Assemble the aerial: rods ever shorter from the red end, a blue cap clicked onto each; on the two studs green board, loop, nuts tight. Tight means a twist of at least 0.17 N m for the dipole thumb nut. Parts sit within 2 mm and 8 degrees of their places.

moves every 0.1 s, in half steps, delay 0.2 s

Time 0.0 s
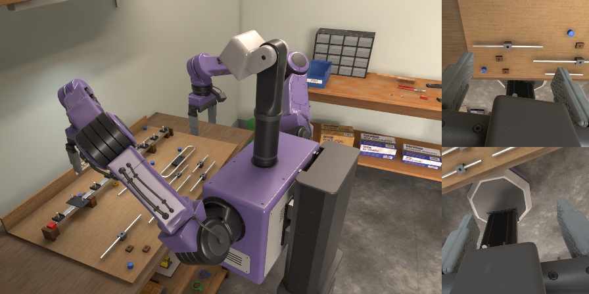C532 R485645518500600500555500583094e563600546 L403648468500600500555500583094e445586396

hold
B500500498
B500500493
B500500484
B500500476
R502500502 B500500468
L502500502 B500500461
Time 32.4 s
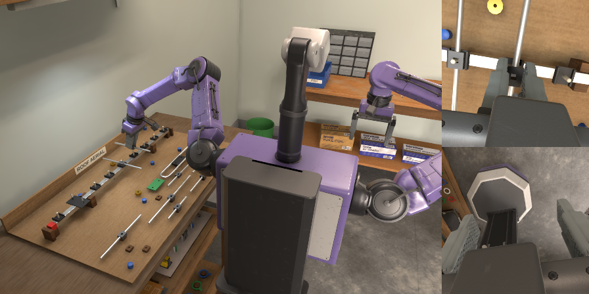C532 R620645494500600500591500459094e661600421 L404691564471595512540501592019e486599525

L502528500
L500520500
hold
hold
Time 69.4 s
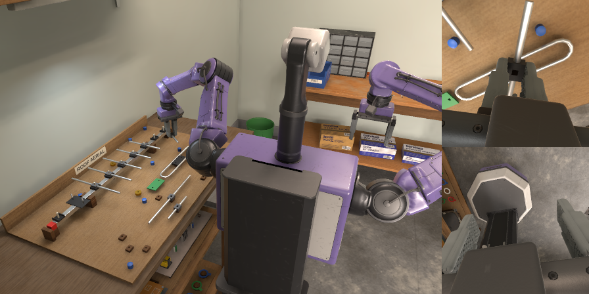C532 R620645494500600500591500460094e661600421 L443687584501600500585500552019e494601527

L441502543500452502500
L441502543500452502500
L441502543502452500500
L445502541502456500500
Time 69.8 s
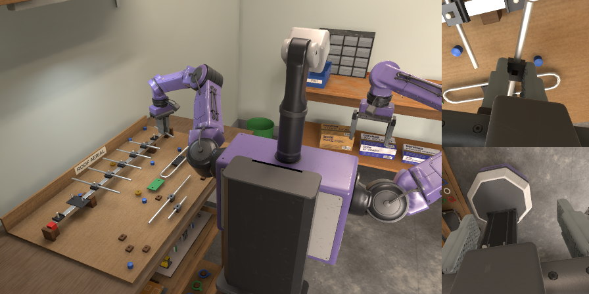C532 R620645494500600500591500460094e661600421 L434687591500600499567500574019e484609531

L451504536502460500500
L462506527502470500500
L475506518502480500500
L487504509500490500500
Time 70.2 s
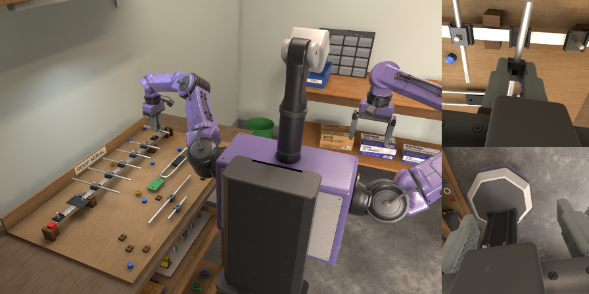C532 R620645494500600500591500460094e661600421 L425688598500600500547500589019e474617533

hold
L500500500500498502500
hold
hold
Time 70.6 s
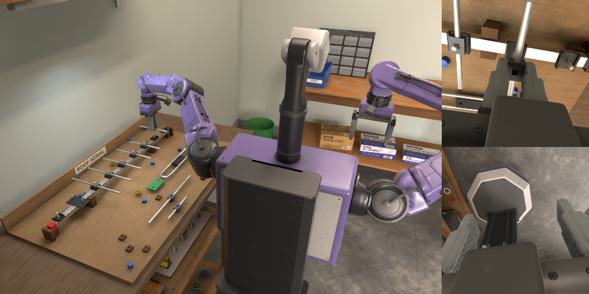C532 R620645494500600500591500459094e661600421 L422689600500600500541500591019e471619533

L500498500500500500500
hold
hold
hold
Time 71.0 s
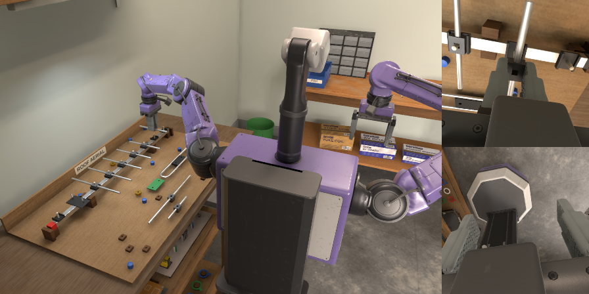C532 R620645494500600500591500459094e661600421 L422689600500600500540500592019e472619533

L500510500
L502522500
L502534500498500498500
L502540500
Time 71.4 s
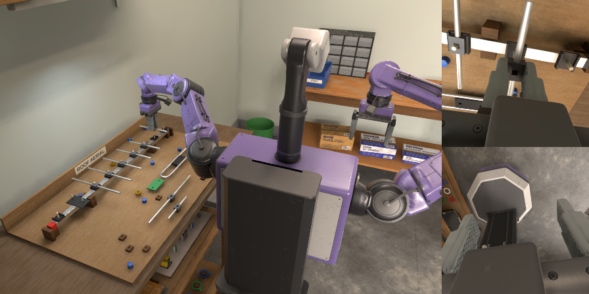C532 R620645494500600500591500460094e661600421 L422689600500600500540500592019e472620534

L500540498
L500536498e507520507
L500528498
L500520500
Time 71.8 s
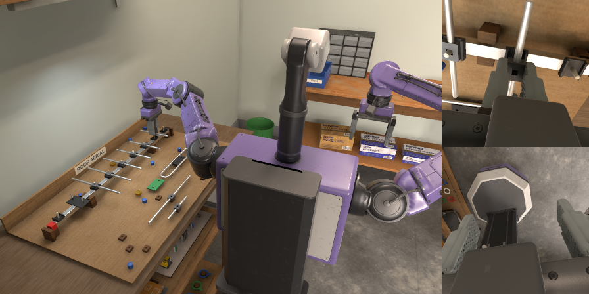C532 R620645494500600500591500460094e661600421 L422696600501600499540501592019e471623535

hold
hold
hold
L500502500500500500511
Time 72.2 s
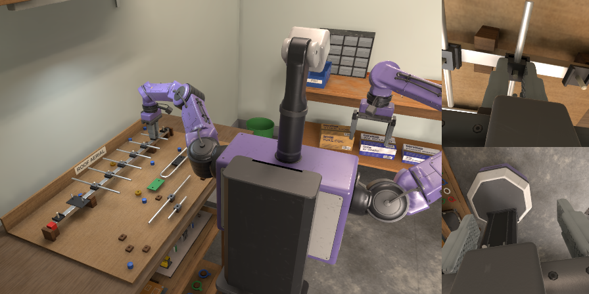C532 R620645494500600500591500459094e661600421 L422699599501600499540501592019e472625535

hold
hold
hold
L500496502
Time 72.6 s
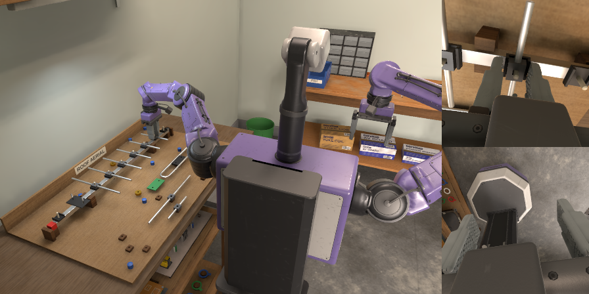C532 R620645494500600500591500460094e661600421 L422699599501600499540500592030e472625535

L500472502
L500448500
L500434500
L502438498
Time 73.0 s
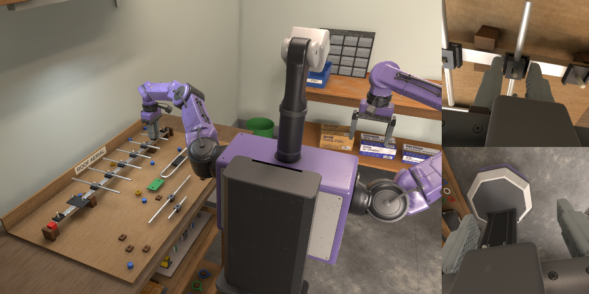C532 R620645494500600500591500460094e661600421 L422696600501600499540500592030e472623535

L500458498
hold
hold
hold
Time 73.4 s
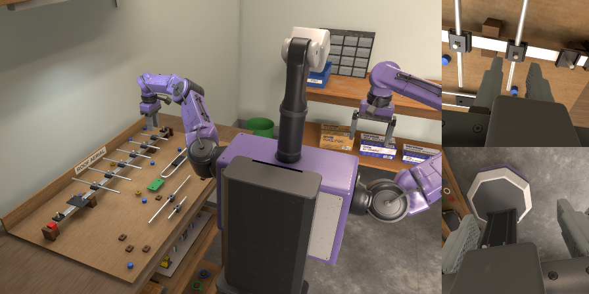C532 R620645494500600500591500459094e661600421 L422688599501600499540500592030e472619533

hold
hold
B504500500
B513500500
B527500500
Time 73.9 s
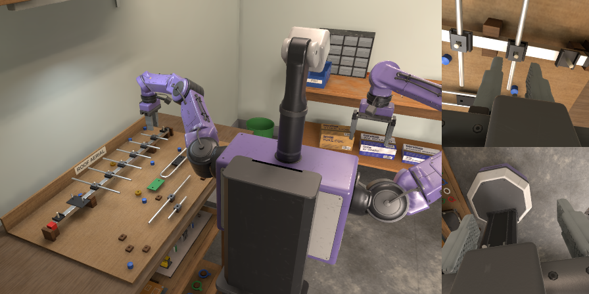C532 R620645494500600500591500459094e661600421 L422687599501600499540500592030e472619534

B541500500
B552500500
B560500500
B564500500
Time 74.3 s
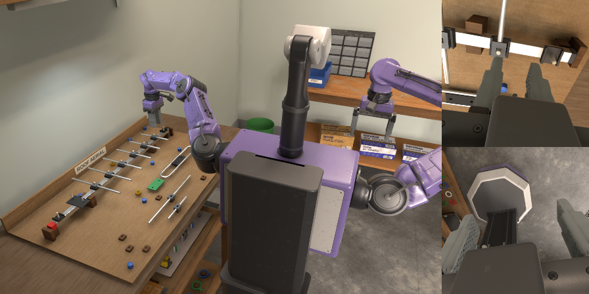C532 R625644504500600501591500459094e667600435 L427687610501600499540500592030e478619547

B566500500
B564500500
B559500500
L500500500 B551500500
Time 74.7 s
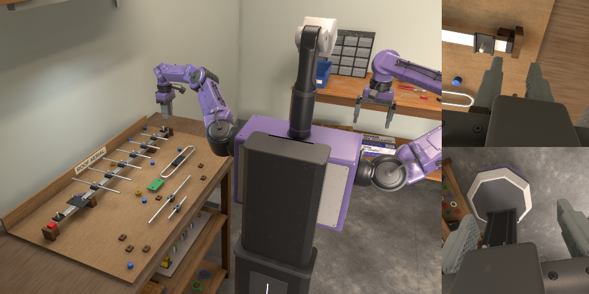C532 R635645529500600500591500459094e678600459 L438688635501600499540500592030e488619572

B540500500
B527500500
B513500500
hold
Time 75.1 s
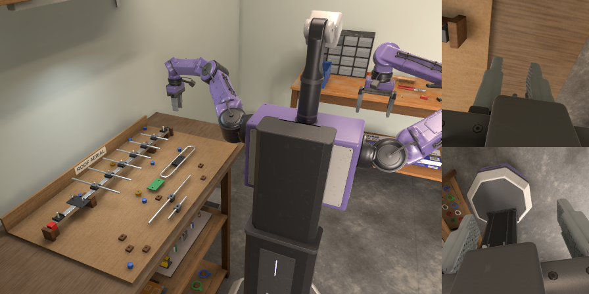C532 R644645548500600500591500459094e685600475 L446688653501600499540501592030e495619588

hold
hold
hold
hold
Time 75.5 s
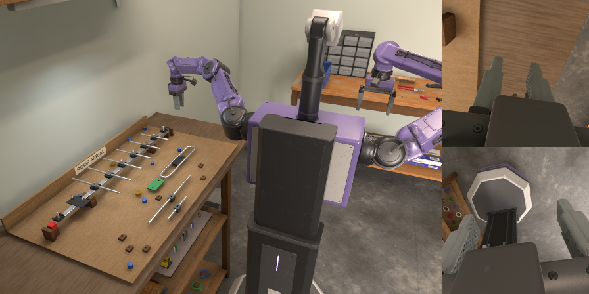C532 R644644548500600500591500460094e685600476 L446687654501600499540500592030e496619588

hold
hold
L498498480500496498500
L499500458500488498500
